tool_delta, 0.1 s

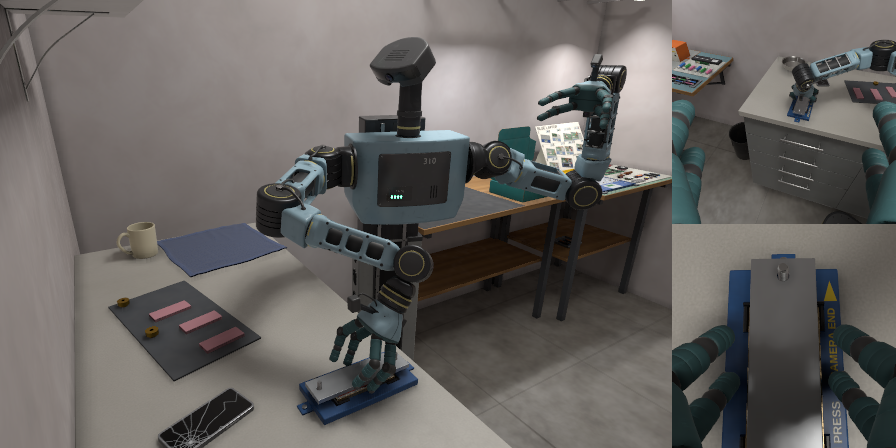R 29 526 651, -50 82 -28, -49 0 87, 64, tips 19 -40 131, 19 40 131, -19 41 131, -19 -41 131. L 530 110 1001, -68 29 -67, -71 -4 70, 112, tips 19 66 131, 19 -66 131, -19 -66 131, -19 66 131. Base. Camera 1440, 0 35 94, 100 1 0

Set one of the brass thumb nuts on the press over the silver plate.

R501501500500500500501t500500500i500500500m500500500r500500500 L500500500500500500500 B500500500
